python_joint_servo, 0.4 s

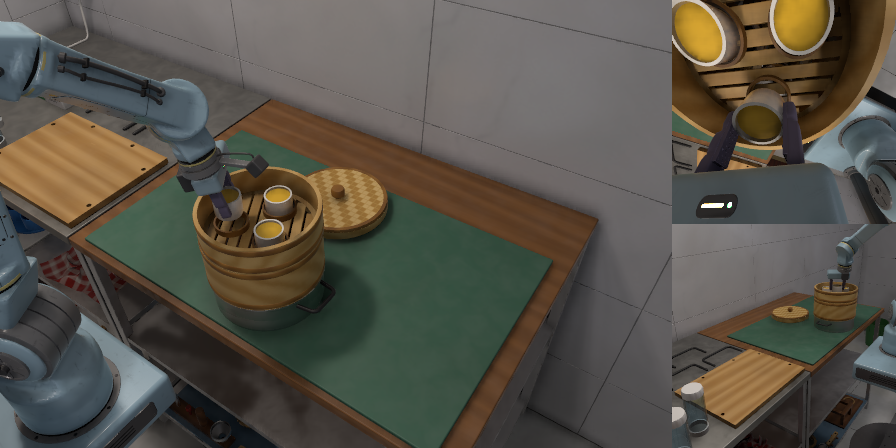R joints 62 -1 52 130 -25 48 -140, 388 -89 232, 13 -18 -98, -81 -58 0, 49. Torso joints 480. Camera -89 -676 865, 59 44 -68, 58 -81 -3
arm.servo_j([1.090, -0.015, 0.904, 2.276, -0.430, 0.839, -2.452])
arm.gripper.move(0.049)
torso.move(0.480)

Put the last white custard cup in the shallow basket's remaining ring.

arm.servo_j([1.157, 0.072, 1.020, 2.334, -0.561, 0.744, -2.248])
arm.gripper.move(0.039)
